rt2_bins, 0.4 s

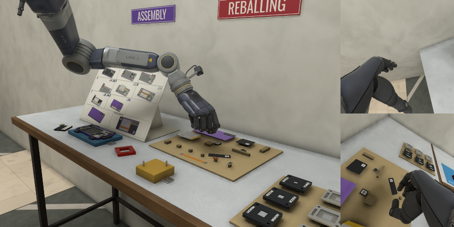R 348 -567 65, 15 -7 -99, -43 -90 0, 11, tips 18 29 106, 18 65 108, 6 44 74, -10 40 66, -21 39 60. L 493 279 446, 0 0 -100, -100 0 0, 96, tips 15 12 123, 21 -106 124, 4 -106 125, -13 -107 122, -28 -104 102. Base. Camera -424 -785 335, 89 38 -25, 40 -92 1

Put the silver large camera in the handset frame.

0 155 64 123 129 127 123 227 128 128 128 128 128 128 128 128 128 128 128 128 128 128 128 128 127 128 128 128 128 0 128 128 128 128 128 128 128 128 128 128 128 128 128 128 128 128 128 128
